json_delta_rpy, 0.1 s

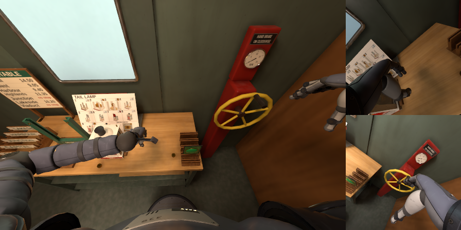R 330 -400 532, 0 0 -100, 100 0 0, 96, tips 15 -12 123, 21 106 124, 4 106 125, -13 107 122, -28 104 102. L 450 151 175, 2 3 -100, -100 2 -2, 42, tips 15 -18 125, 23 -75 125, 6 -75 125, -10 -40 66, -21 -39 60. Base. Camera 128 -4 769, 65 -3 -76, -5 -100 0

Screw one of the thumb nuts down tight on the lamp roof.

{"left": {"position": {"x": -4.0, "y": -20.3, "z": -10.0}, "rotation": {"roll": 0.0, "pitch": 0.1, "yaw": -0.2}}}
